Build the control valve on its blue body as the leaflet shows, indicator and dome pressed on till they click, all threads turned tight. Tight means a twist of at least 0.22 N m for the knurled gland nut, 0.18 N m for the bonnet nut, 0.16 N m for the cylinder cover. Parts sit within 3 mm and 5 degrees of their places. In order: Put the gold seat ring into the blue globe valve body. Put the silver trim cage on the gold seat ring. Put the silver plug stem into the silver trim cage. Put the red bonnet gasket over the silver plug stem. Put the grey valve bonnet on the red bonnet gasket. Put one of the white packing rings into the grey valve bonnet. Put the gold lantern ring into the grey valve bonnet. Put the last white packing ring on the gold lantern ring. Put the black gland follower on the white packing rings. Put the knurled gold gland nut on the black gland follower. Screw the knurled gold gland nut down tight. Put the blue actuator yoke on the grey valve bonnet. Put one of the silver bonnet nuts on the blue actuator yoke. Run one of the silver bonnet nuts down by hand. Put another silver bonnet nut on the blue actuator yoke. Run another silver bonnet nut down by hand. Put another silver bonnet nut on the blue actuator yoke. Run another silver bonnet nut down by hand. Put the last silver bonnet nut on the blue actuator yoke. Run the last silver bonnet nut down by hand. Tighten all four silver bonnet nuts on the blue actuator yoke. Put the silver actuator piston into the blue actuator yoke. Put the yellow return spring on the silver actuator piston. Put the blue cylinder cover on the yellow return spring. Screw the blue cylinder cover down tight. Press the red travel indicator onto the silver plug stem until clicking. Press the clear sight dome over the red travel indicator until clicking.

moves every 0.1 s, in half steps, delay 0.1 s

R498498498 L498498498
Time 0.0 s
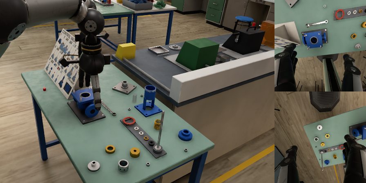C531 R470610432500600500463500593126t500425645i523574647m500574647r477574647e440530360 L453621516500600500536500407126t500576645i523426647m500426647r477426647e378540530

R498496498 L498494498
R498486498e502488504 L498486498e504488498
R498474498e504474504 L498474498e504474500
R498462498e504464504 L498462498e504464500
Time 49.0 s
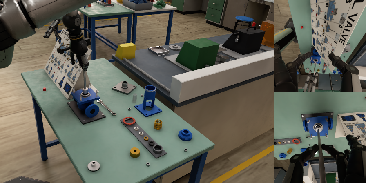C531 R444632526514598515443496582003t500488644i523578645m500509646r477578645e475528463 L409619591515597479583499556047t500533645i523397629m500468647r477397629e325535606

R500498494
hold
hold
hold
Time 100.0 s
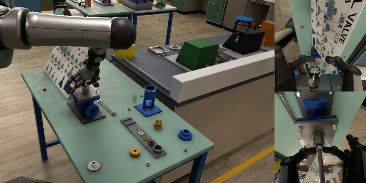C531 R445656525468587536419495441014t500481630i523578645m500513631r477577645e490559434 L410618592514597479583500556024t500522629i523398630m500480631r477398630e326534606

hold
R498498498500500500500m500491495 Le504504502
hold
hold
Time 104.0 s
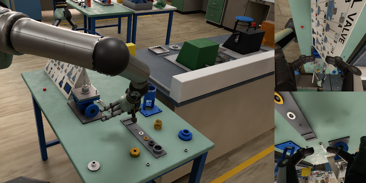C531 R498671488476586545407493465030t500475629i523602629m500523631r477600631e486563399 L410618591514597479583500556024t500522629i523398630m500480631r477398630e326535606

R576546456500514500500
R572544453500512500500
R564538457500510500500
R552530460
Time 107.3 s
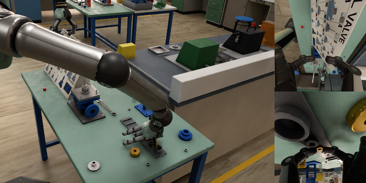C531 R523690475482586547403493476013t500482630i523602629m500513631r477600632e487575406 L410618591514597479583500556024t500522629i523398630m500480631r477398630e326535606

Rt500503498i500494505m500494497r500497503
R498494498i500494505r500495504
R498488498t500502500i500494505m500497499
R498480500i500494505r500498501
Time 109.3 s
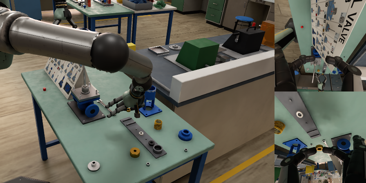C531 R498661490479587545406495467013t500482629i523591638m500513630r477591638e486559397 L410618591514597479583500556024t500522629i523398630m500480631r477398630e326535606

R434426545500490500500e505464518
R434426543500490500500
R434424543500490498500
R434426543500490498500
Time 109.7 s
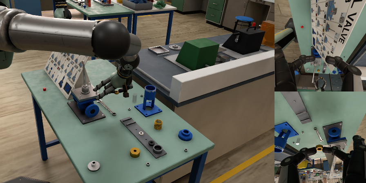C531 R484645500477587543409495460013t500482629i523591638m500513630r477591638e486552399 L410618591514597479583500556024t500522629i523398630m500480631r477398630e326535606

R434428545502488500500
R434430545502488500500
R432432547500490498500e504460550
R426436548500490498500e503458554
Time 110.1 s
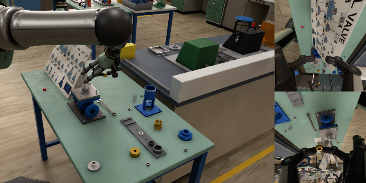C531 R469629510474587542412497452013t500482629i523591638m500513630r477591638e487545406 L410618591514597479583500556024t500522629i523398630m500480631r477398630e326535606

R422448550500490500500e503466562
R422462550500490500500e501474570
R430484547502492498500e501486568
R446502535502494500500
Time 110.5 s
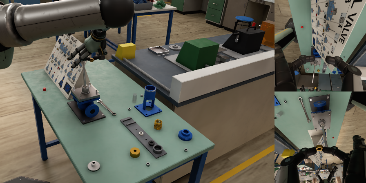C531 R452618521472588539416498446013t500482629i523591638m500513630r477591638e487537420 L410618591514597479583500556024t500522629i523398630m500480631r477398630e326535606

R469508519502496500500
R490508504
hold
hold
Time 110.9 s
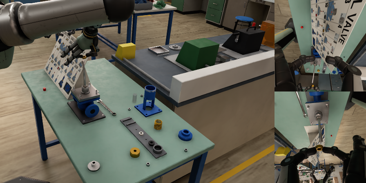C531 R444619526472588539417499444013t500482629i523591638m500513630r477591638e488537427 L410618592514597479583500556024t500522629i523398630m500480631r477398630e326535606

hold
hold
hold
R500500496
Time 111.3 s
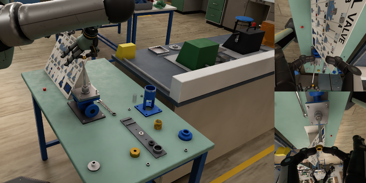C531 R444620526472587539417499444013t500482629i523591638m500513630r477591638e488537427 L410618592514597479583500556024t500522629i523398630m500480631r477398630e326535606

R498504494
R496506492
R496508492
R496508494
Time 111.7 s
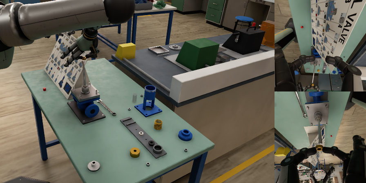C531 R444620526472587539417499444013t500482629i523591638m500513630r477591638e488538427 L410618592514597479583500556024t500522629i523398630m500480631r477398630e326535606

R496508496
R498508496
R498510496
R500508498
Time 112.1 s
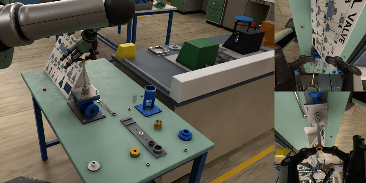C531 R444623525472587539417499444013t500482629i523591638m500513630r477591638e488539427 L410618592514597479583500556024t500522629i523398630m500480631r477398630e326535606

hold
hold
hold
R502522498
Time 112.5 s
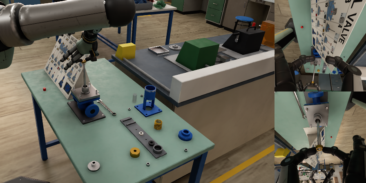C531 R444624525472587539417499444013t500482629i523591638m500513630r477591638e488540427 L410618592514597479583500556024t500522629i523398630m500480631r477398630e326535606

R504548498
R504564500
R504568500500500500500e505534518
R502574498
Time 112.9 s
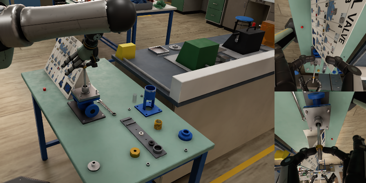C531 R445633525471587539417498444013t500482629i523591638m500513630r477591638e489545429 L410618592514597479583500556024t500522629i523398630m500480631r477398630e326535606

R498576496
R498568494500500500500
R498552496
R500530498
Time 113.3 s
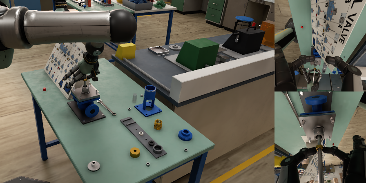C531 R445649525471587539418498443013t500482629i523591638m500513630r477591638e490554432 L410618592514597479583500556024t500522629i523398630m500480631r477398630e326535606

R498514496
hold
hold
R500498498
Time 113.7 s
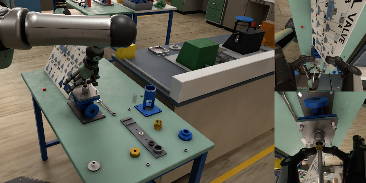C531 R445654525471587539418498443013t500482629i523591638m500513630r477591638e490557433 L410618592514597479583500556024t500522629i523398630m500480631r477398630e326535606

hold
hold
hold
R500500498500500498500
R498504498
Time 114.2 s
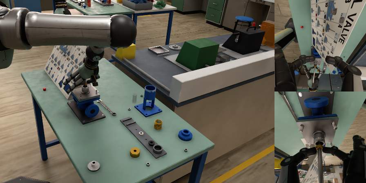C531 R445654525471587539417498444013t500482629i523591638m500513630r477591638e490557433 L410618592514597479583500556024t500522629i523398630m500480631r477398630e326535606

R498508498502500498500
R500510498502500498500
R500508496
R500508496
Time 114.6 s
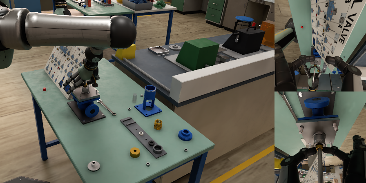C531 R445655526473588540417500444013t500482629i523591638m500513630r477591638e490559433 L410618592514597479583500556024t500522629i523398630m500480631r477398630e326535606

R500506498
hold
hold
Rm500497499
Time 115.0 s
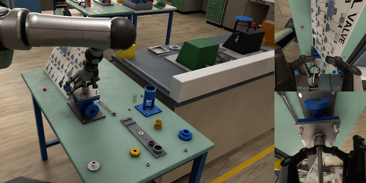C531 R445657526473588540418500443013t500482629i523591638m500513631r477591638e490559433 L410618592514597479583500556024t500522629i523398630m500480631r477398630e326535606

Rt500501500m500499500
Rt500499500m500501500
hold
Rt500498500m500502500
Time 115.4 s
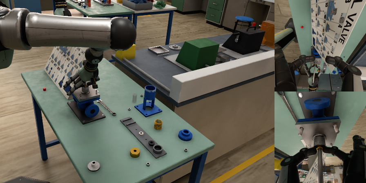C531 R445657526473588540417500444013t500482629i523591638m500513631r477591638e490559433 L410618592514597479583500556024t500522629i523398630m500480631r477398630e326535606

Rt500498500
Rt500496500m500504500
Rt500492500i500504497m500508500r500504497
Rt500490500i500508494m500508500r500508494
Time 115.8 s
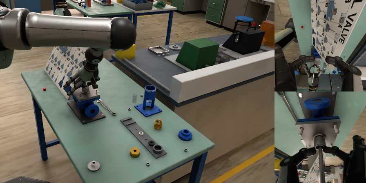C531 R445657526473588540417500444016t500481629i523591638m500515631r477591638e490559433 L410618592514597479583500556024t500522629i523398630m500480631r477398630e326535606

Rt500491501i500509493r500509493
Rt500498500i500508494r500508494
Rt500502500i500505496r500505496
Ri500503497
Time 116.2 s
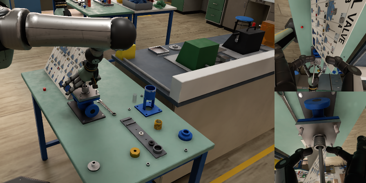C531 R445657526473588540417500444033t500472629i523599632m500523631r477599632e490559433 L410618592514597479583500556024t500522629i523398630m500480631r477398630e326535606

Rr500501499
Ri500502498r500502498
Ri500502498
hold
R500496494
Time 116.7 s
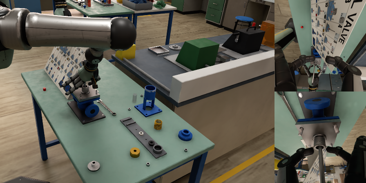C531 R445657526473588540417500444030t500475629i523599632m500523631r477601631e490559433 L410618592514597479583500556024t500522629i523398630m500480631r477398630e326535606

R513482475e501484474
R528468455i500503498e503474446
R541468442e499474432
R551480434i500504496e495480428
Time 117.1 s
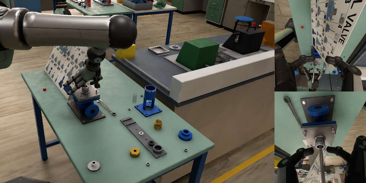C531 R449652519473588540417500444030t500475629i523599633m500523631r477601631e490556427 L410618592514597479583500556024t500522629i523398630m500480631r477398630e326535606

R565500437i500503497
R577520446500500502500
R582538452498500504500
R584548458498500504500
